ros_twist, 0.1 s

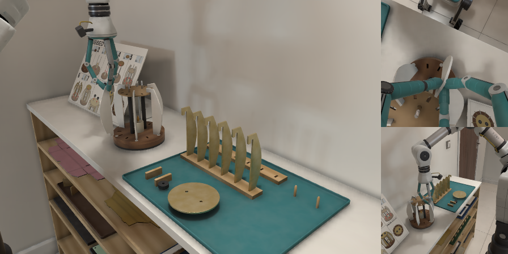R 428 166 197, -1 -2 -100, 5 100 -2, 1, tips 0 -9 199, 5 2 199, -5 2 199. Base. Camera 59 -778 478, 54 75 -39, 81 -58 -1

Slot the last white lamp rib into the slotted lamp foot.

twist: {linear: {x: 0.080, y: -0.009, z: 0.010}, angular: {x: 0.00, y: 0.00, z: 0.00}}
gripper: {position: 0.002}
thumb: {thumb_x: 0.000, thumb_y: 0.000, thumb_z: 0.000}
index: {index_x: 0.011, index_y: -0.002, index_z: 0.000}
middle: {middle_x: -0.012, middle_y: -0.003, middle_z: 0.000}
cmd_vel: {linear: {x: 0.000, y: 0.000}, angular: {z: 0.00}}
